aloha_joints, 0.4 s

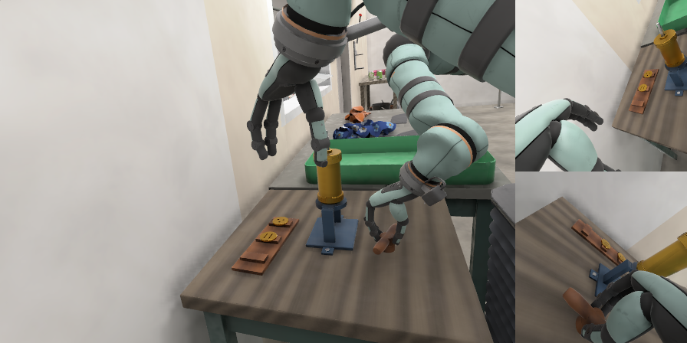R joints 123 5 -100 90 111 -105 171, 434 126 59, 0 0 -100, 90 -43 0, 18, tips 12 22 105, 18 52 106, 3 53 105. L joints 64 81 -12 97 128 -106 31, 541 342 291, 0 0 -100, -83 56 0, 71, tips 13 2 104, 17 -81 105, 3 -81 105. Torso joints 150. Camera 459 694 391, 32 -89 -31, -95 -29 -14
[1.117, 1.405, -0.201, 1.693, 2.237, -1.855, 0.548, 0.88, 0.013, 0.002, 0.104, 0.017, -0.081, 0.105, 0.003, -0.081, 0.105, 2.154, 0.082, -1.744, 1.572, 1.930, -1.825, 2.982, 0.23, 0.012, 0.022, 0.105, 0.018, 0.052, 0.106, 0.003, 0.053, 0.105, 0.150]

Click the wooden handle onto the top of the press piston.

[1.113, 1.400, -0.197, 1.692, 2.233, -1.858, 0.549, 0.88, 0.013, 0.003, 0.104, 0.017, -0.082, 0.105, 0.003, -0.082, 0.105, 2.310, 0.189, -1.633, 1.606, 2.125, -1.921, 2.927, 0.04, 0.014, 0.039, 0.100, 0.017, 0.041, 0.102, 0.004, 0.047, 0.103, 0.151]
